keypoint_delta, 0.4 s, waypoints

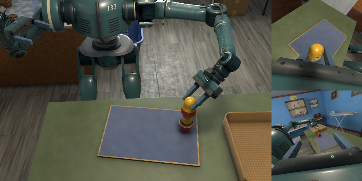R -401 562 932, 93 7 -37, -37 2 -93, 110. L 190 747 716, -66 68 -31, -43 -1 90, 45. Base. Camera 1703, -2 69 73, 100 2 0

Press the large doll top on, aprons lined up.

R500500500 L500519501504501491496500509 B500500500
